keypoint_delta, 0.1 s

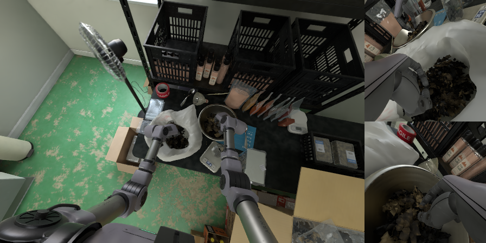R 246 878 329, 0 100 0, -35 0 94, 7, tips 15 35 124, 21 56 126, 5 57 125, -12 42 59, -27 39 54. L -63 909 246, 0 100 -1, -91 0 -41, 0, tips 16 -34 108, 21 -54 109, 5 -43 70, -11 -41 63, -27 -38 56. Base. Camera 962, 0 93 36, 100 0 0

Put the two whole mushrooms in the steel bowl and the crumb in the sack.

R500500500498500506502500493t500504499i500499500m500497499r500500500l500500500 L500503500500500500500500500t500498499i500502499m500500499r500500499l500500499 B500500500
